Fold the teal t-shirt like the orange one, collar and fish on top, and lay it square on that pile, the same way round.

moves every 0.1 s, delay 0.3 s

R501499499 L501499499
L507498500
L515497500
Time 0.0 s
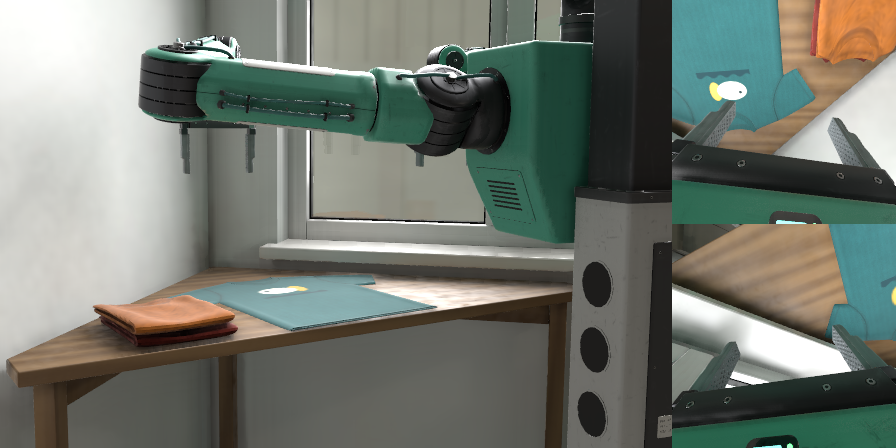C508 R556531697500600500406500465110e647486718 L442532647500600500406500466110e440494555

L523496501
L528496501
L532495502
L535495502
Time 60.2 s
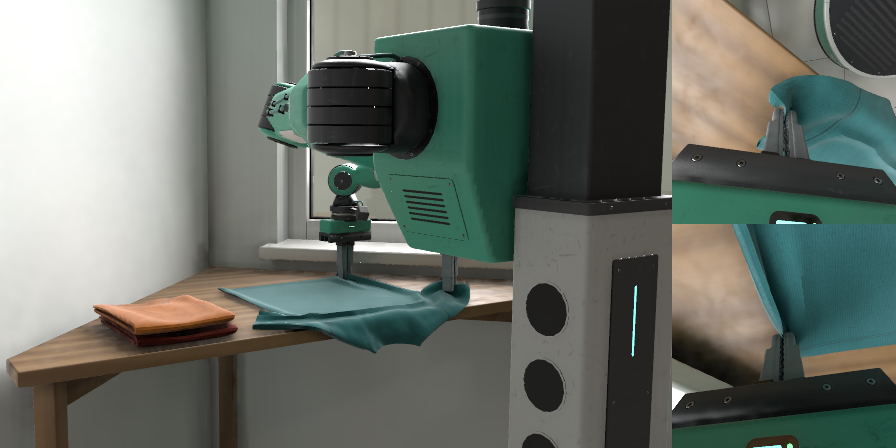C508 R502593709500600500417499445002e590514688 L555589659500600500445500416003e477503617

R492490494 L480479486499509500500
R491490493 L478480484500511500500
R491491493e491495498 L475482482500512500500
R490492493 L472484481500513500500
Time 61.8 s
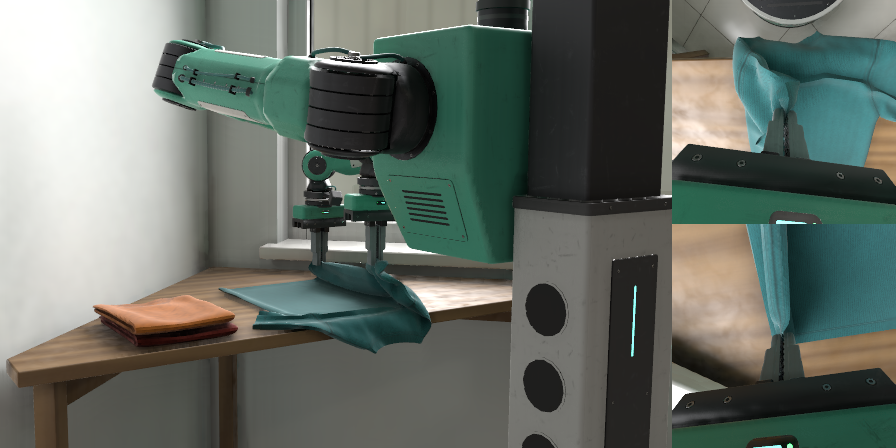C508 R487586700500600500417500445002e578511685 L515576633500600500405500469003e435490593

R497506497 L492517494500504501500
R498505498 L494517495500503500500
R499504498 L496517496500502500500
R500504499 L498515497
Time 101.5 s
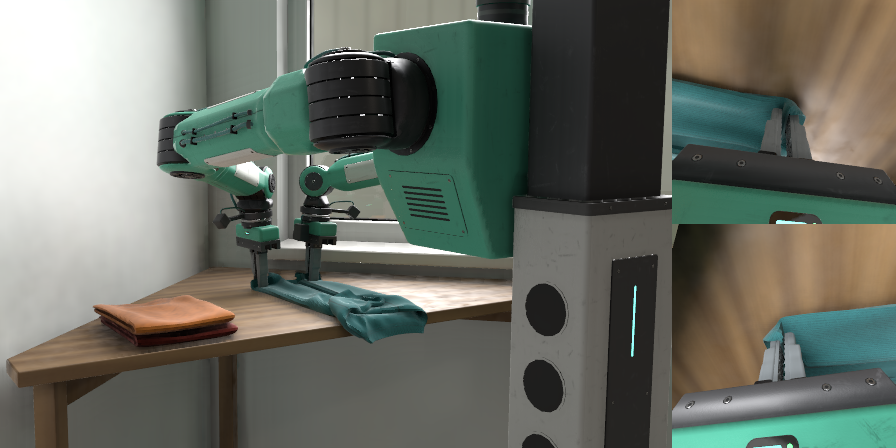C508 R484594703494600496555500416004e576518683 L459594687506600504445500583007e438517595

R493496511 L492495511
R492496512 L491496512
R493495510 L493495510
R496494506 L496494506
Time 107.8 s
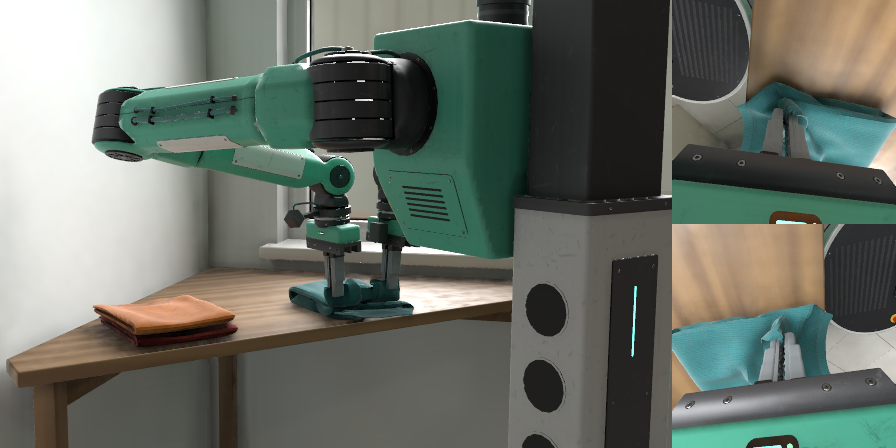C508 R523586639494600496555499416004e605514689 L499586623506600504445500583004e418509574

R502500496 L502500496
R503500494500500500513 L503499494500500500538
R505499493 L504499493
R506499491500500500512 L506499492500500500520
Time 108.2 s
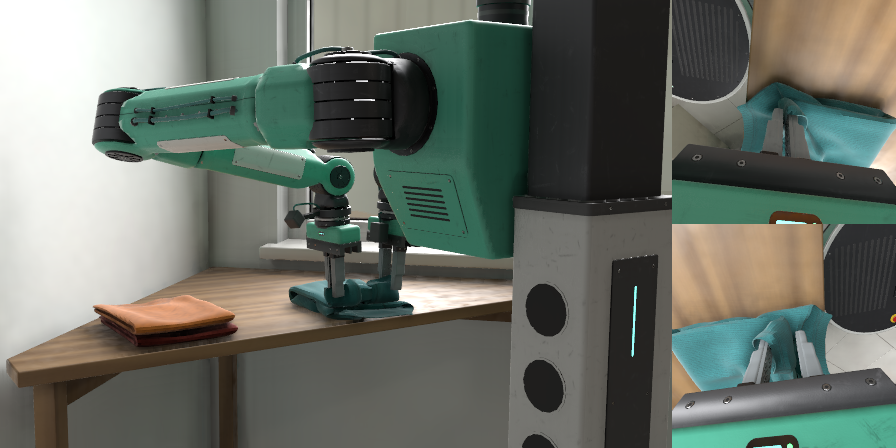C508 R524586638494600496555500416030e605514689 L499587622506600504445500583004e418510574

R507499490 L507500490
R506500489 L507499489
R504500493 L504499492
R502499496
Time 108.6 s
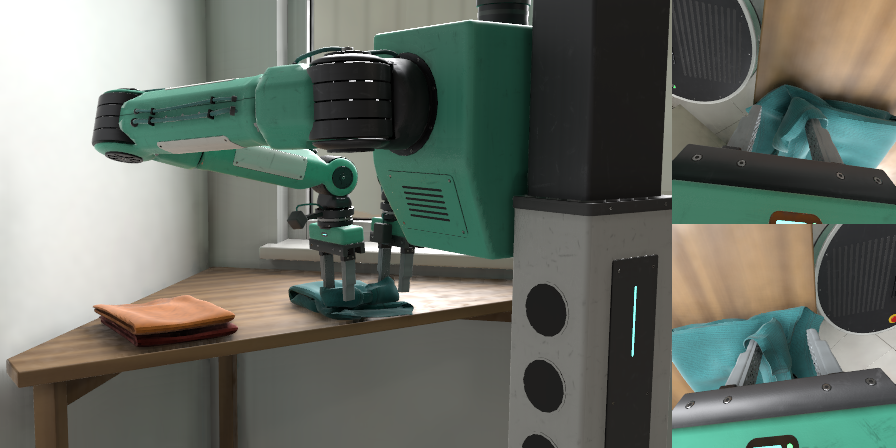C508 R526586635494600496555500416055e605514689 L501587620506600504445500583055e418510574

hold
hold
R503499496 L503499495
R505498492 L506498492
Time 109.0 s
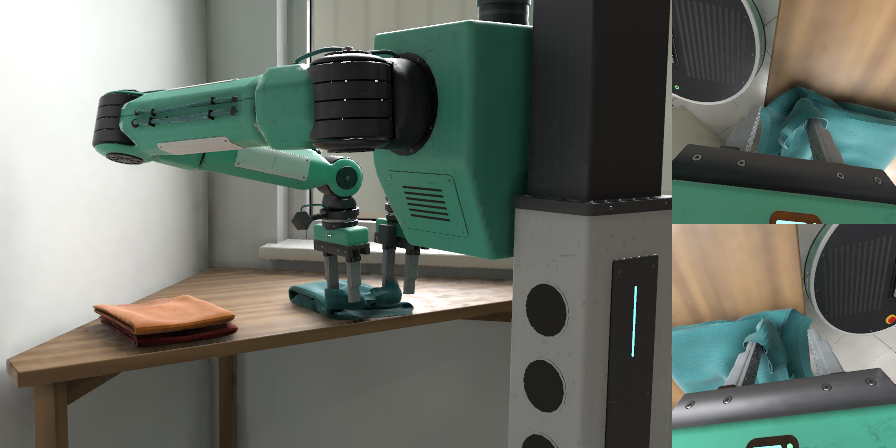C508 R527586633494600496555500416055e605515689 L502587617506600504445500583055e418510574

R506498490 L507498490
R506497490 L506497491
R506496491 L506496491
R505495492 L505495492
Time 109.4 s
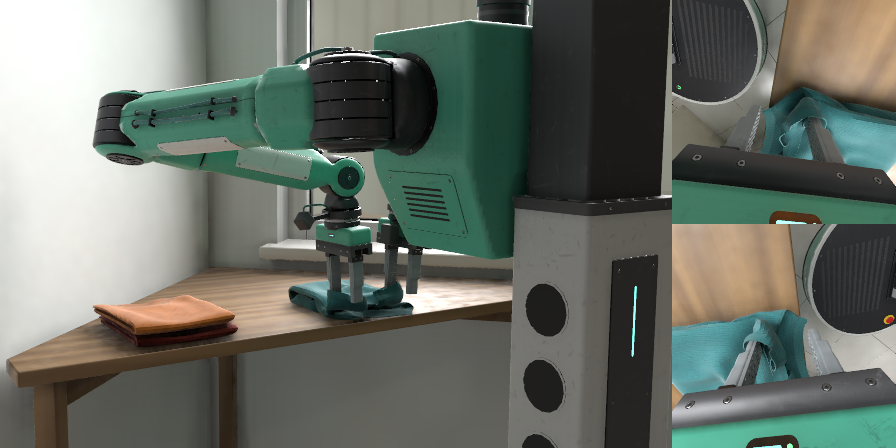C508 R529586631494600496555500416055e605515689 L504586615506600504445500583055e418511574

R505495492 L505495492
R504494492 L505494493
R504493493 L505492493
R504491493 L504491494e501492502
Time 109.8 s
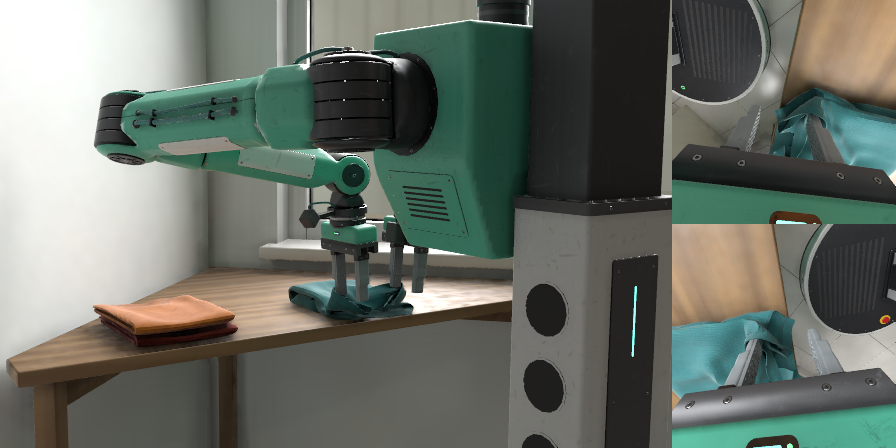C508 R531584627494600496555500417055e605515689 L506585611506600504445500583055e419510574

R504488494 L504488494
R503485494 L504486494
R503484494 L504484494
R503484495e499489501 L503484495
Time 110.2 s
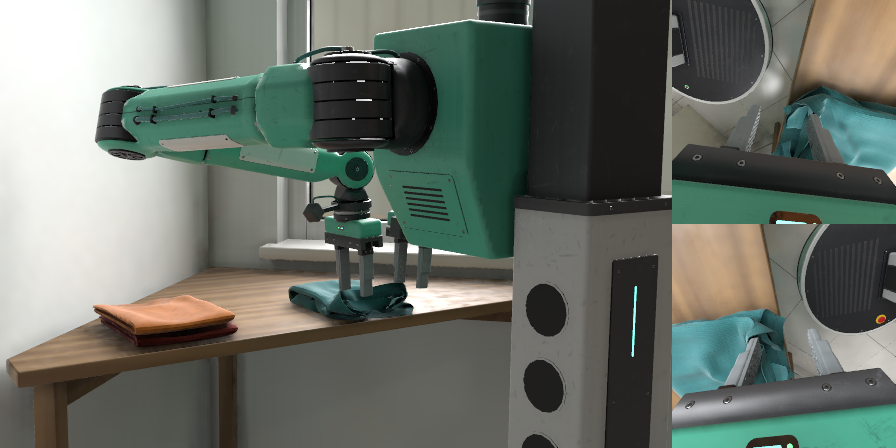C508 R533581625494600496555500417055e604513689 L508581609506600504445500583055e419507575

R502489497e500492501 L502489496
Re499496500
hold
L500499500
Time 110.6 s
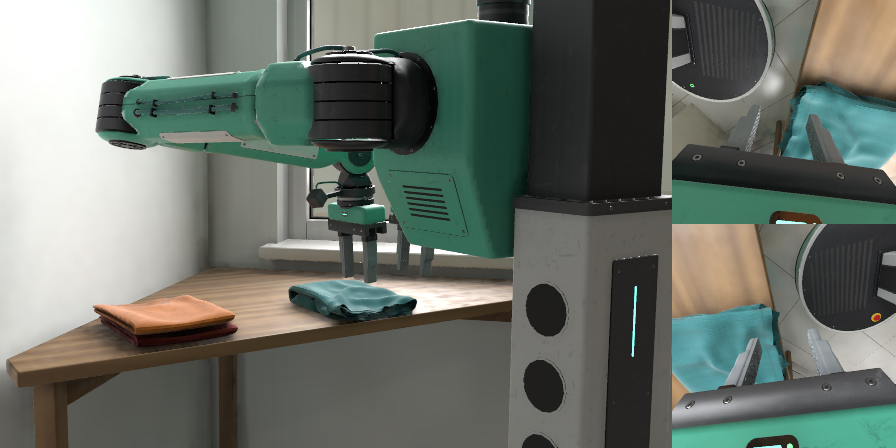C508 R534575623494600496555500417055e604509689 L509575607506600504445500583055e419504575

hold
R501499500 L501499501 B499501500
R501499502 L501500502 B498502500
R501499504 L501500503 B497503500
R501499506 L501499505 B496505500
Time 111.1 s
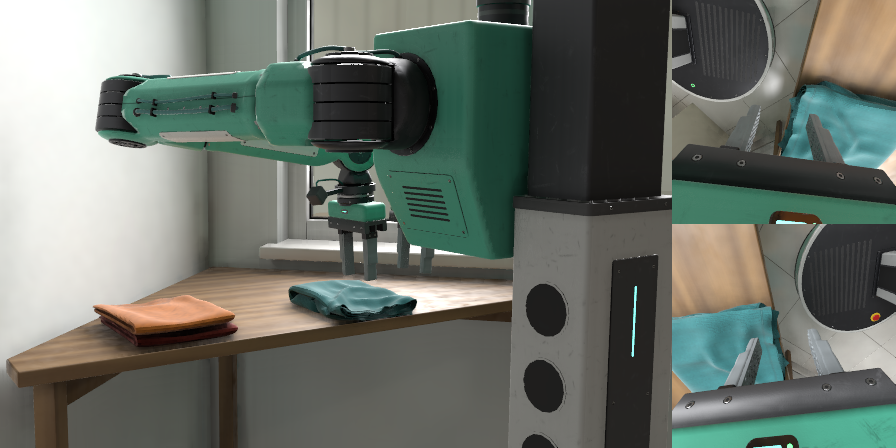C508 R534575623494600496555500417055e604509689 L509575607506600504445500583055e419504575

R502499507 L502499508 B494506500
R502499508 L502499509 B493507500
R503499510 L502499510 B492508500
R503499512 L503499512 B491509500
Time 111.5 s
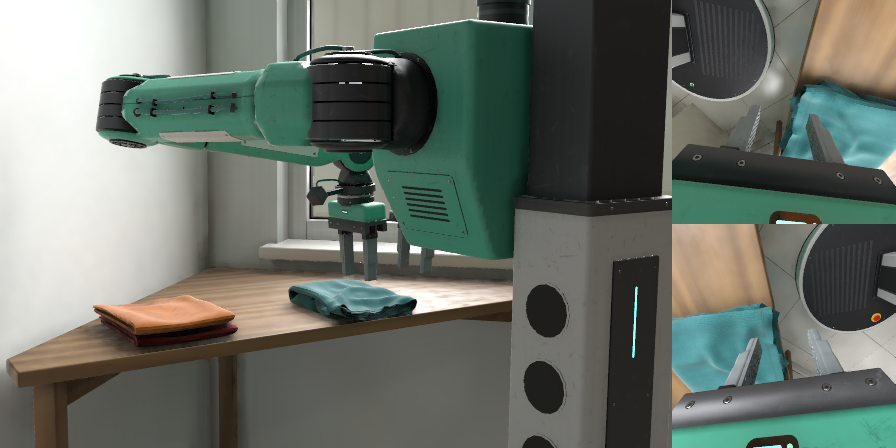C508 R534575624494600496555500417055e606509686 L509575608506600504445500583055e419504574

R502500513 L503500513 B490510500
R503499514 L503499513 B489511500
R503499515 L503499514 B489511500
R504499515 L503499515 B489511500
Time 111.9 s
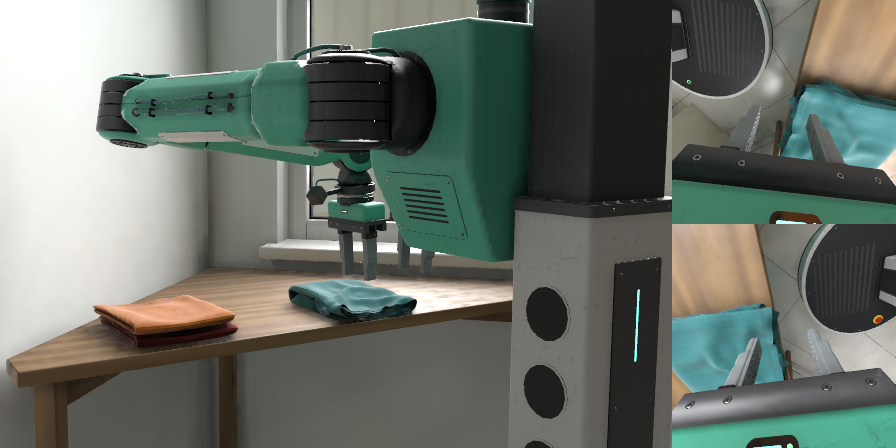C508 R534575624494600496555500417055e610508681 L509575608506600504445500583055e420504572

R504500516 L504500516 B488512500
R504500516 L503500516 B488512500
R503499515 L503499515 B488512500
R503499515 L503499515 B489512499
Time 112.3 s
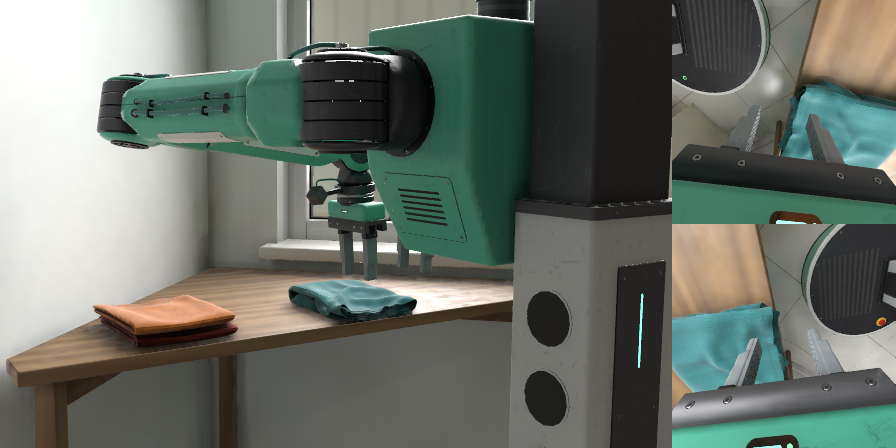C508 R534575624494600496555500417055e616507674 L509575608506600504445500583055e421505569

R503499515 L503500515 B489511499
R503499514 L503499514 B490510500
R503499513 L503499513 B490510500
R503499511 L503499511 B491510500
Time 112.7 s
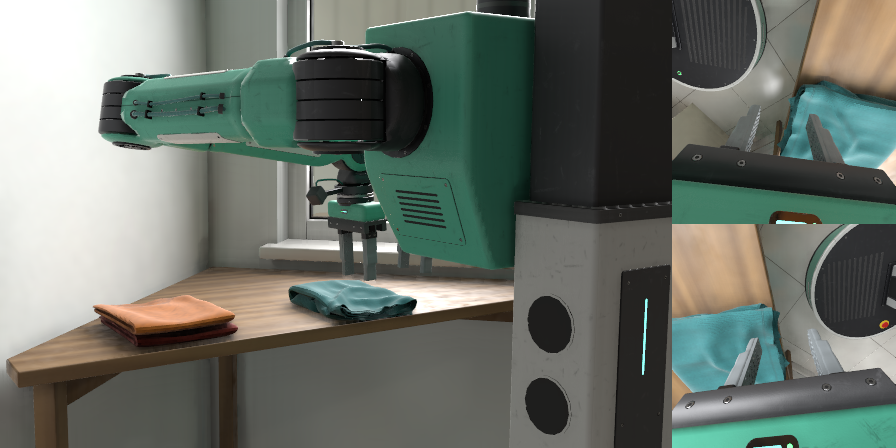C508 R534575624494600496555500416055e620507666 L509575608506600504445500584055e423505565

R502499510 L502499510 B492508500
R502499509500499500500 L501499509 B493507500
R502499508 L501500507 B494506500
R501499505 L502500505e504497504 B495505500
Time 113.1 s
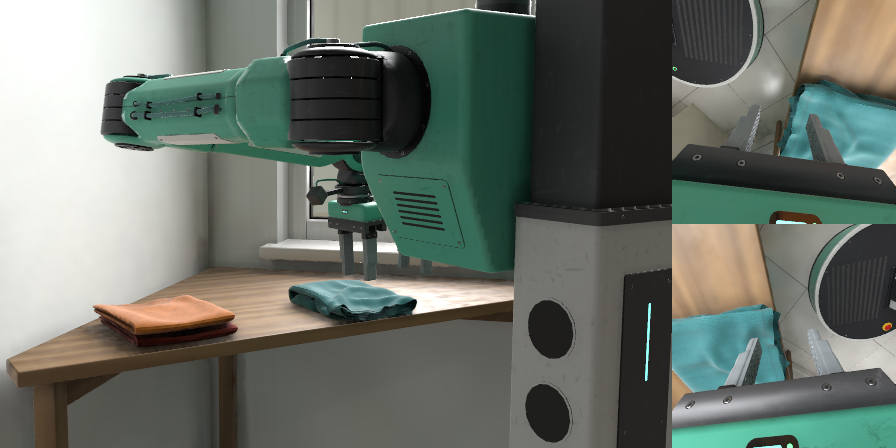C508 R534575624494600496555500416055e622506660 L509575608506600504445500584055e424505563

R500499503 L501499503e503496503 B496503500
R501500502 L501499502e502499502
Re499497500 L500499500
hold
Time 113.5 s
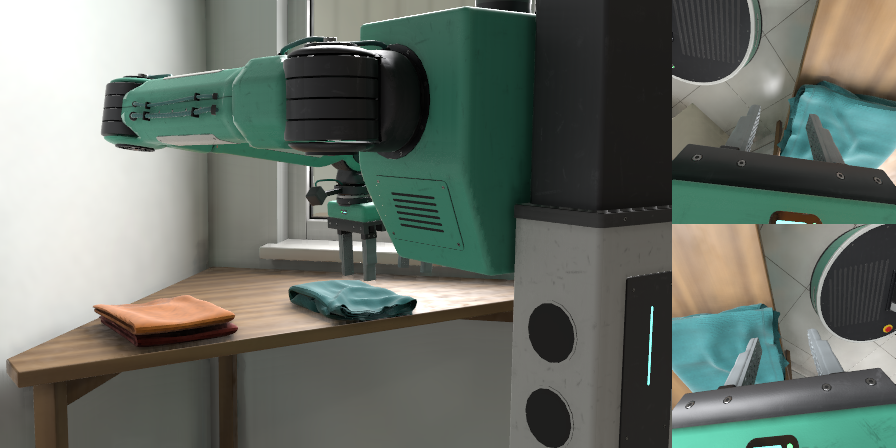C508 R533575624494600496556499417055e624506657 L509575608506600504445500583055e425504561

hold
hold
hold
hold
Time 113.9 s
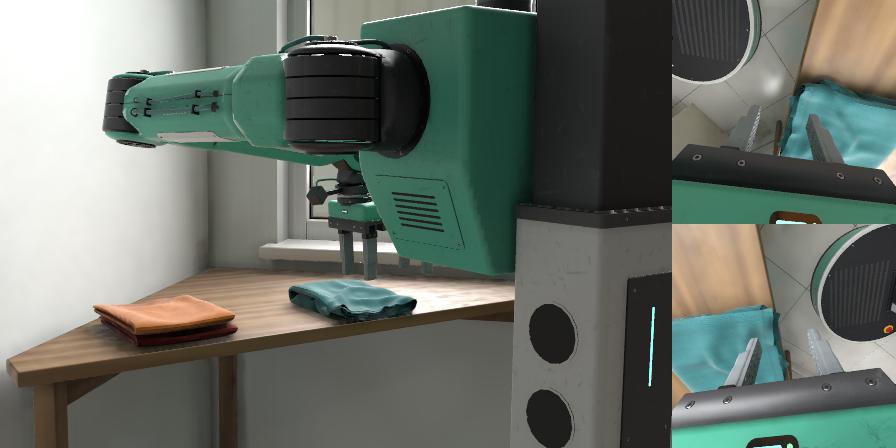C508 R534575624494600496556499417055e624505657 L509575608506600504445500584055e425504561

R493494508 L494494509
R487489518500500500503 L488489518500500500503
R483487523 L484488523
R484489523 L485489523
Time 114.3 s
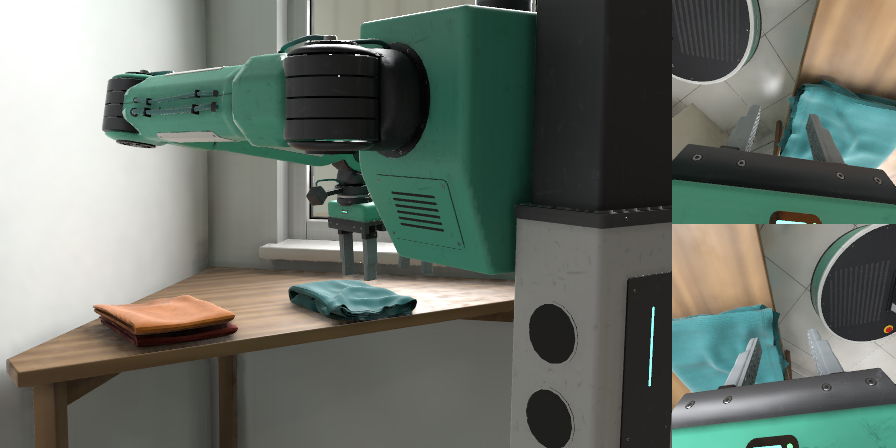C508 R533574625494600496556500417055e623505657 L508574609506600504445500584055e425504561

R484490522 L485490523
R484491522 L486491523
R484493523 L485493522
R485494523501500500503e487496503 L485495522501500500503e503497504
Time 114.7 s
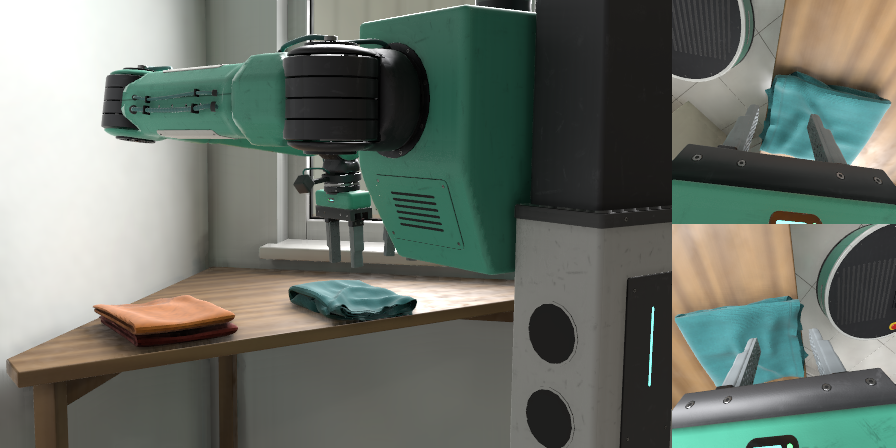C508 R526570635495600495556499417058e619503658 L502570619506600503445500584058e425502561

R485496522e487497503 L485496523
R485497522e486498502 L485497523
R485499522e486501502 L485499522
R485499523e486501502 L485500523500500500503
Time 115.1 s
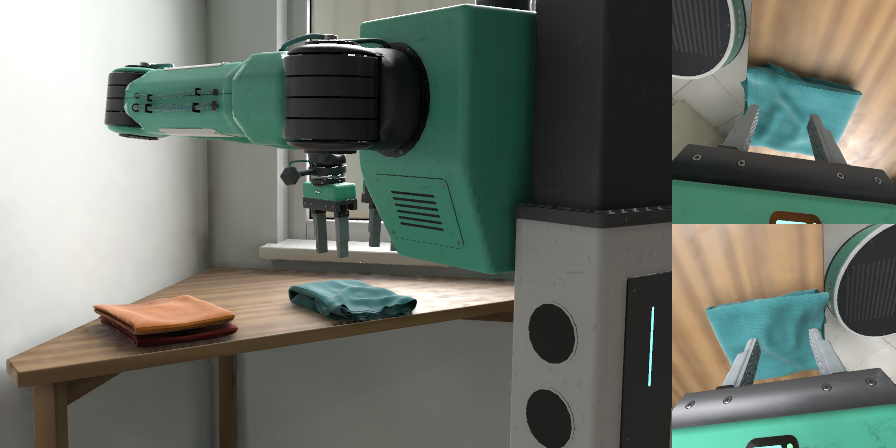C508 R519568645495600496556500417061e615502659 L496568629506600504445500584058e426501562

R485501522e485502502 L485501522
R485502523e484501502 L485502522
R485503523 L485503522
R485504523 L485504523
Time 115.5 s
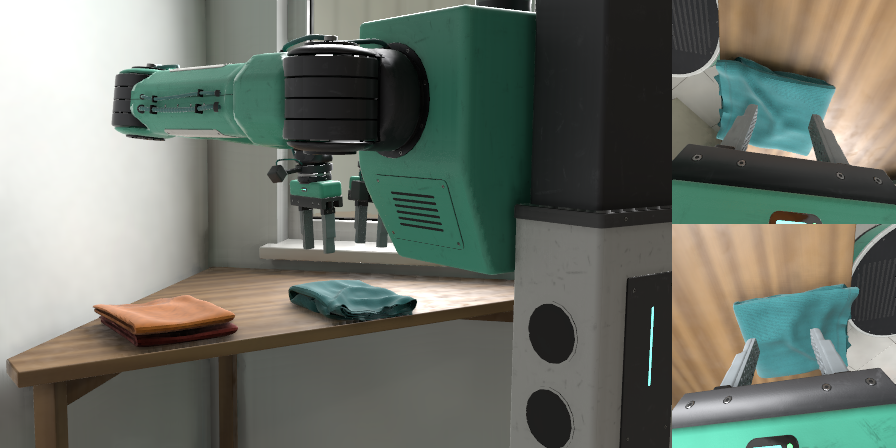C508 R513568655495600496556499417061e609502659 L489568640506600503445501584061e429502564

R486505522 L485505523
R487506521 L486506521
R491504513 L491504512
hold
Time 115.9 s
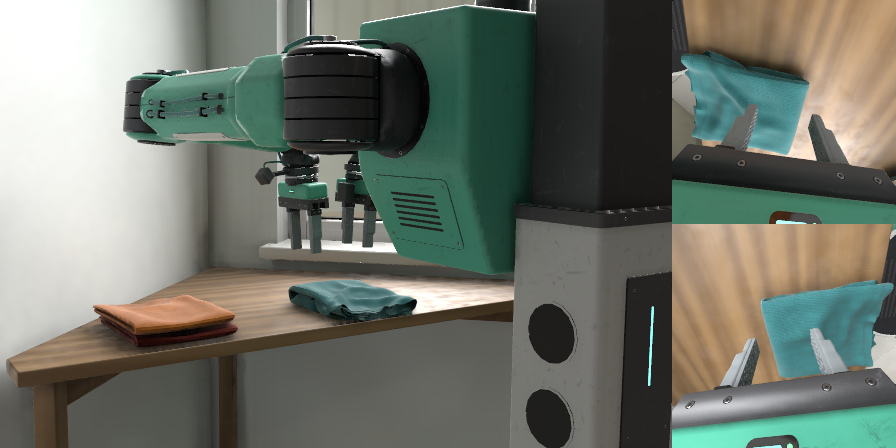C508 R507570665495600496556499417061e602503660 L483570650506600503445501584061e432504567

L500498499
hold
R500499499500501500497 L500500499501500500497
R500504499 L500505499500500500500
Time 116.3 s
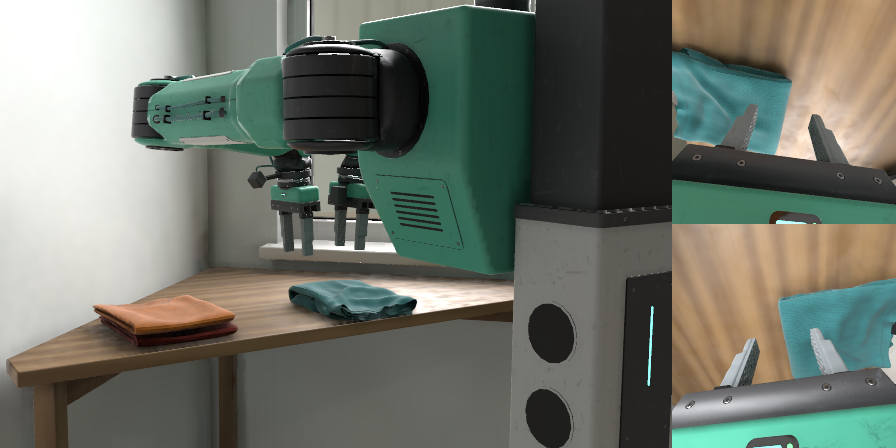C508 R504571669495600496556500417061e600504660 L480571653506600503445501584061e434505569

R500509498499500500500 L500510498499499500496e504504503
R501514498499500499500 L501514498499500499500
R501517498499500499496 L501516498499500499500
R501519498498500499500 L501519498498500499500
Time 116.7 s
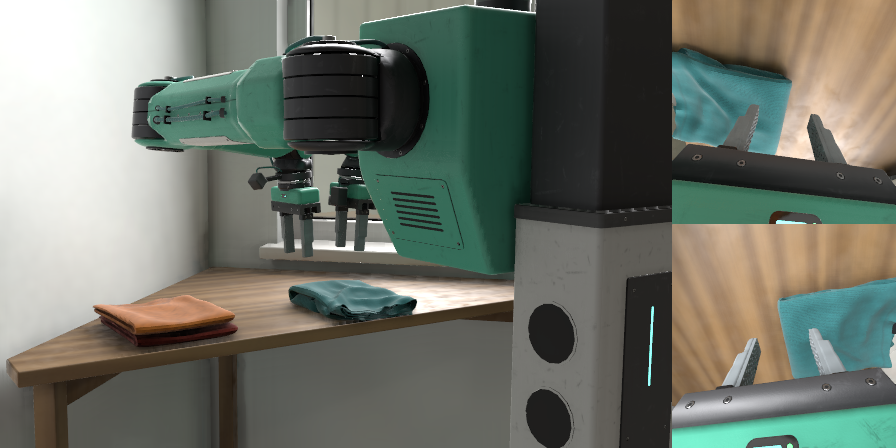C508 R504573669495600495555499417058e600505660 L481574653506600503445501583056e434506569

R501519498498500499500 L501519498498500498496
R501520498498500498500 L501520498498500498500
R501520498498500498496 L500520498498500499500
R501519498e494508499 L500519497498500499500
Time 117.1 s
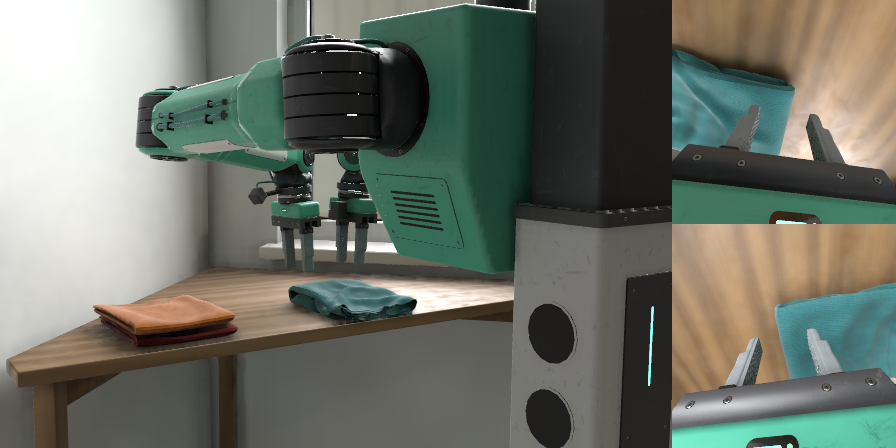C508 R505581668496600493555496417054e598509659 L481581653508600500445504583052e436511569

R501517498499500499500 L500517498499500499496
R500514498499500499500 L501515498499500499500e506508503
R500512498 L501511498
L501506498
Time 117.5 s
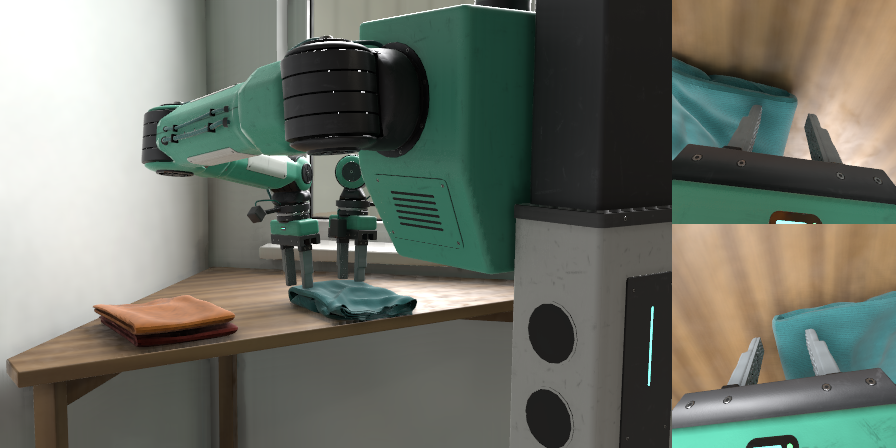C508 R505590668498599490555493417050e596513659 L481590652510599498445508583048e437516570

R501501499500500500497 L500502498500500500500
R500499499
hold
hold
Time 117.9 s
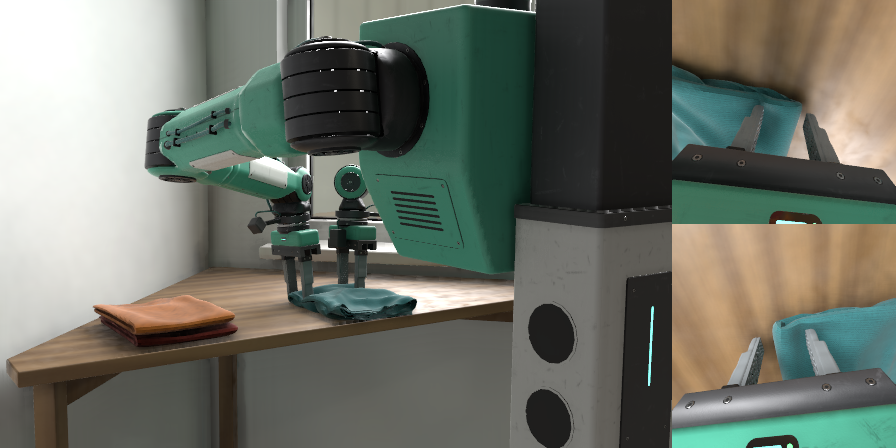C508 R505593668499599489555492417050e596515659 L482593652510599497445508583048e438517570

hold
R500502499 L500502499
R500505499 L500505499
R500506499 L500506499
R500505499500500500494 L500505499500500500493
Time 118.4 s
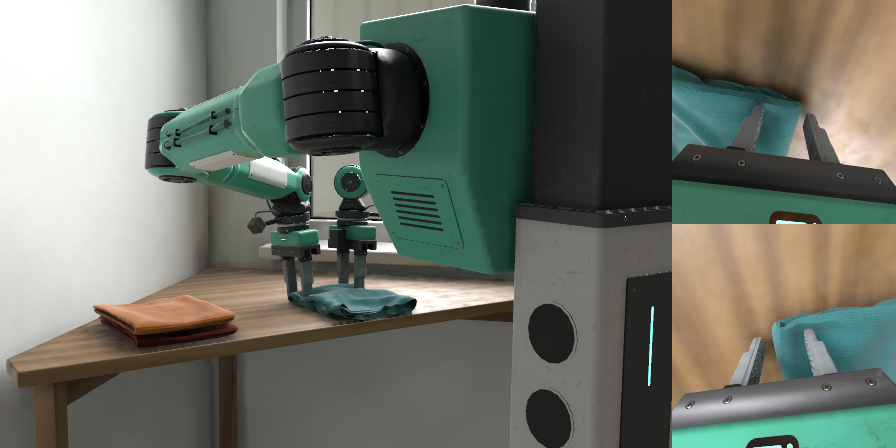C508 R505594668499599489555491417047e595515659 L482594652511599497445509583048e438518570

R501503498 L500504498
R501503498500500500493 L499504498500500500493
R501503498 L500504498
R502503498500500500492 L500504497501500501492
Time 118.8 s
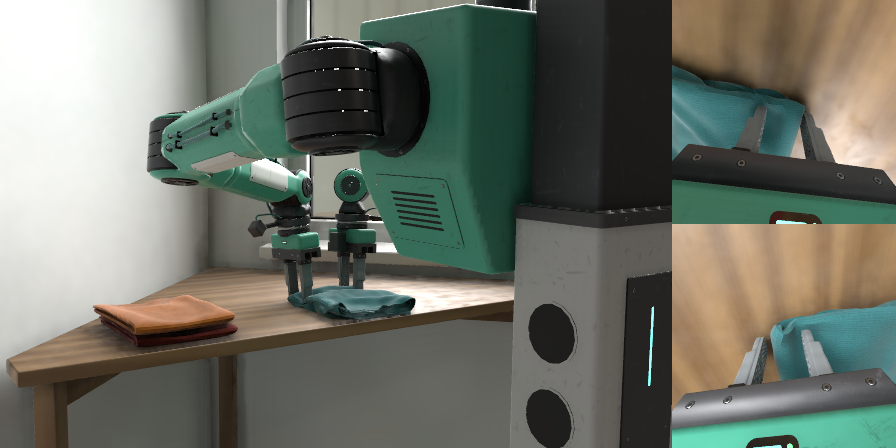C508 R505595667499599489555491417041e595516659 L482595652511599496445509583041e439519571

R502503497 L501504496
R502503497501500500493 L501504496500499500493
R503503496 L501504496500500500500
R503504496500500500493 L501505496500500500492
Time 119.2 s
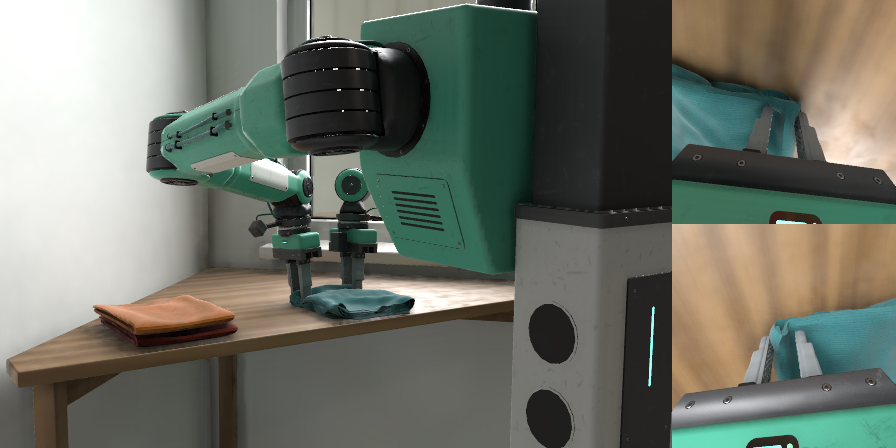C508 R506595667499599488555491417027e596516659 L482595651511599497445509583027e438519570

R504504495 L502505495
R503504495500500499493 L502505495500500501494
R503504495 L502505495
R503505496500500500495 L501505495500500500495
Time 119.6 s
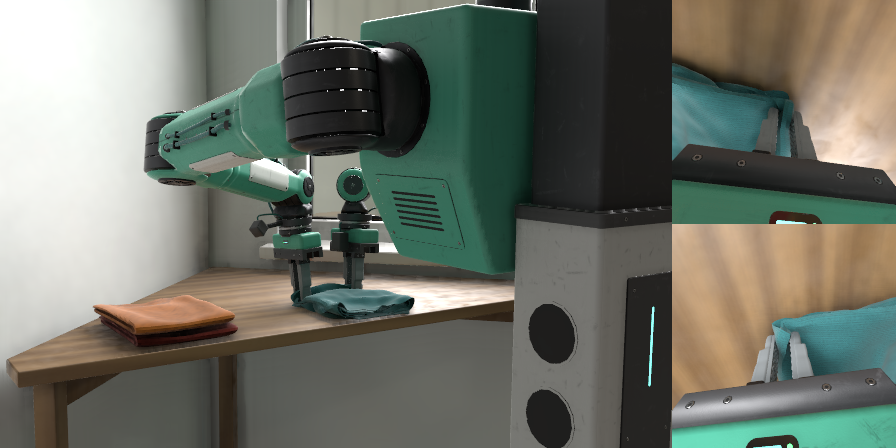C508 R506595666498599489555491417014e597516659 L483594650511599497445509583015e438519570

R503504497500500500500 L501505495500500500495
R503504497
hold
hold
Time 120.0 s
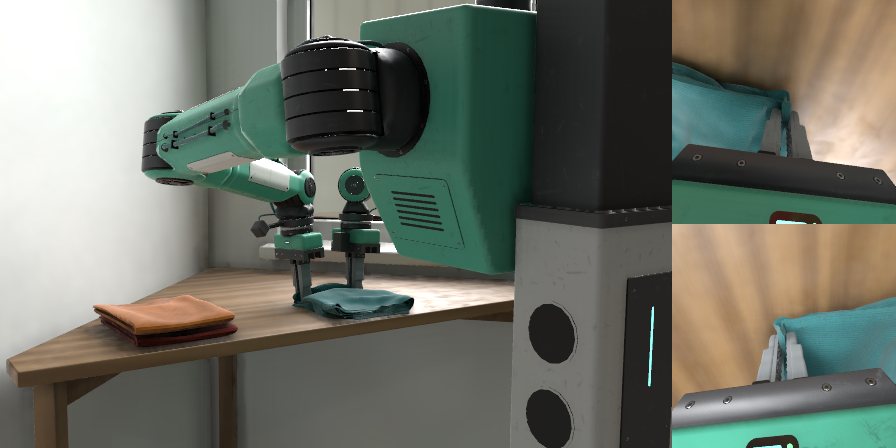C508 R507595665498599489555492417007e598516659 L484594649511599497445508583008e437519569

hold
R502496497 L501496497
R502487497501500500500 L501487496500500501500
R502480496 L501480496501500501500
R502475496502500501500e504486502 L501476496502500501500e496485500
R502474495 L502474495
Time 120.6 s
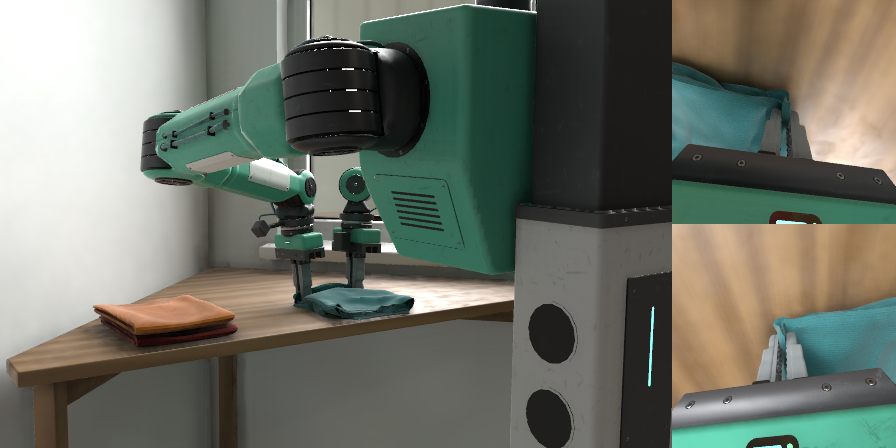C508 R507593664499599489555492417007e599515659 L484593649510599497445508583007e436517569

R503474495502500501500 L503474495501500501500
R504474494503500501500 L503474494502500502500
R504472493503500502500 L504472493504500502500
R505471491504500502500 L505470491504500502500
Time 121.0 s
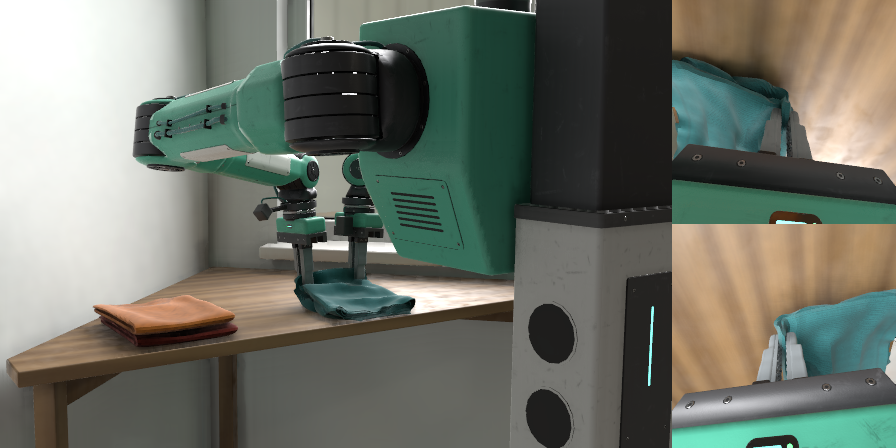C508 R508584663497600491555494417007e602509659 L485584647509600499445506583007e433511568

R507470490504500502500 L507470490504500502500e495480497
R507469489504500503500 L507470489504500503500
R507470488504500503500e512484499 L507470488504500503500e498489499
R506471488504500502500 L507471488504500503500e496485496
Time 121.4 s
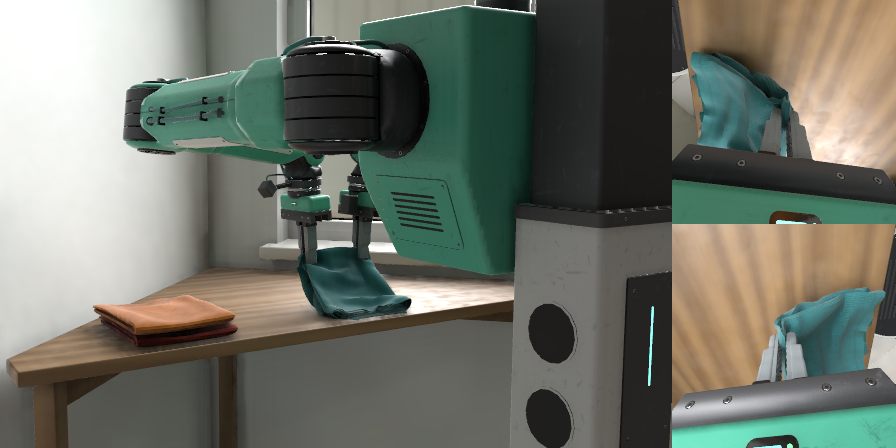C508 R510572660494600497555500417007e607504659 L487572645506600504445500584007e430503566

R505472488504500502500 L505473488504500502500e496479495
R504473489505500503500 L503473489505500503500e496478494
R503474490506500504500 L503474489506500504500e496484494
R502472491507500505500 L503472490507500504500e496484494
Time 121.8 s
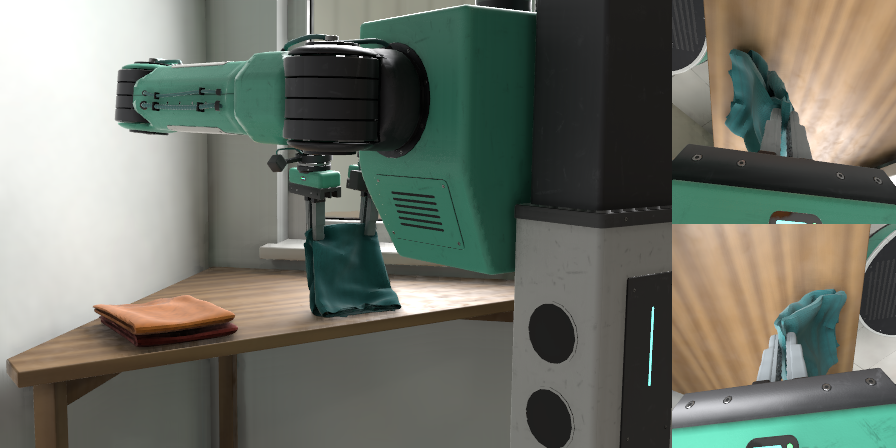C508 R513560656491600502555507417007e612497659 L490560640502599510445492583007e428495563

R502473490507500505500 L502473490506500504500e497483494
R501473490507500504500 L501474490506500505500
R501475490507500504500 L501475491507500505500
R501476491507500504500 L502476491507500504500
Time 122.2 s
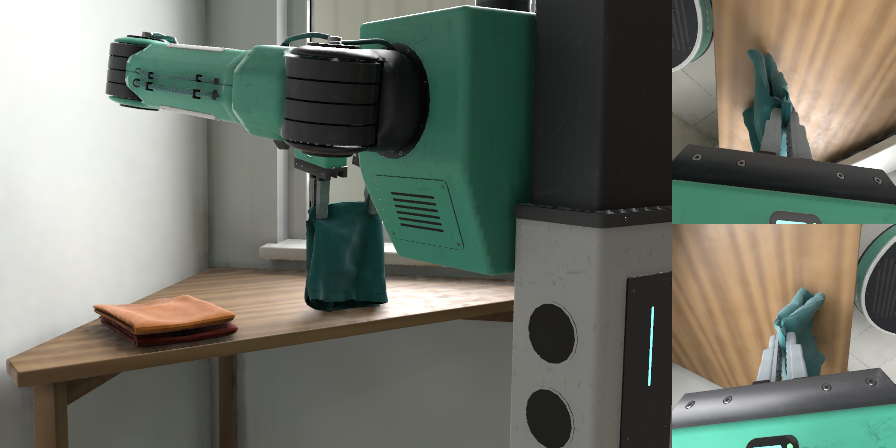C508 R515549652484598511555518418007e617492658 L491549636496598519446482582007e426487560

R501479491507500504500 L501479491507500504500
R501482492507500505500 L500482492507500505500
R500486492507500505500 L500486492507500505500
R498489492507500505500 L498489492507500505500
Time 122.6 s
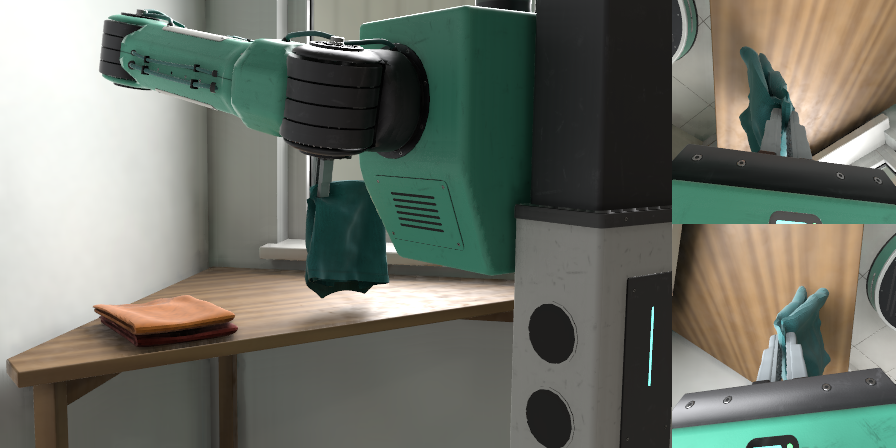C508 R515539649478595520553529420007e619488657 L492539633490595528447471580007e425480557

R494490492508500505500 L495491492507500505500
R489491490508500505500 L490492490507500505500
R485492489508500505500e484493502 L485492489508500505500e490492485
R481493487508500505500 L480493487508500505500e487493481
